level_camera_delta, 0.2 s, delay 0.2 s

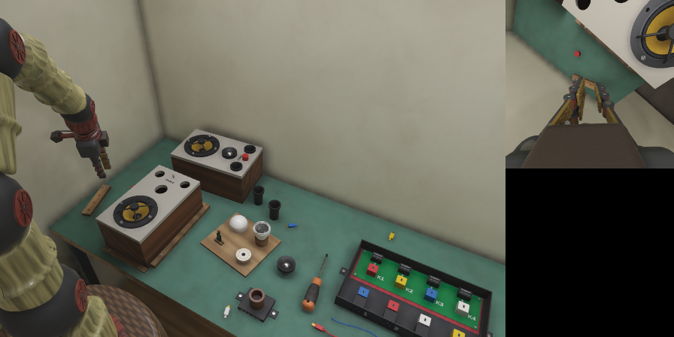R -466 757 882, -10 96 26, 17 28 -95, 20. Base. Camera 954, 0 65 76, 100 0 0

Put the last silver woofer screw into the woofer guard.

R457533577492432488500
